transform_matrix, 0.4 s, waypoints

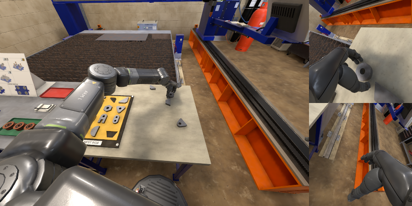R 333 -401 1061, 0 0 -100, 100 0 0, 96, tips 15 -12 123, 21 106 124, 4 106 125, -13 107 122, -28 104 102. L 662 116 879, 0 0 -100, -95 31 0, 62, tips 15 -8 125, 24 -85 126, 7 -85 126, -10 -40 66, -22 -39 60. Base. Head 20 45. Camera 85 26 1391, 64 24 -73, 34 -94 -1
right matrix: 0.000 1.000 -0.003 0.333 1.000 0.000 0.003 -0.401 0.003 -0.003 -1.000 1.061; gripper: 0.096; thumb: 0.015 -0.012 0.123; index: 0.021 0.106 0.124; middle: 0.004 0.106 0.125; ring: -0.013 0.107 0.122; little: -0.028 0.104 0.102
left matrix: -0.313 -0.950 -0.001 0.662 -0.950 0.313 0.001 0.116 0.000 0.001 -1.000 0.879; gripper: 0.062; thumb: 0.015 -0.008 0.125; index: 0.024 -0.085 0.126; middle: 0.007 -0.085 0.126; ring: -0.010 -0.040 0.066; little: -0.022 -0.039 0.060
base: 0.000 0.000 0.000
head: 0.350 0.784

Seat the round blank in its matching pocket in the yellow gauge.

right matrix: 0.001 1.000 -0.002 0.333 1.000 -0.001 0.002 -0.401 0.002 -0.002 -1.000 1.061
left matrix: -0.308 -0.952 -0.006 0.661 -0.952 0.308 0.002 0.117 -0.001 0.006 -1.000 0.879; gripper: 0.051; thumb: 0.015 -0.014 0.125; index: 0.024 -0.079 0.126; middle: 0.007 -0.078 0.126; ring: -0.010 -0.040 0.065; little: -0.021 -0.039 0.060
head: 0.343 0.783
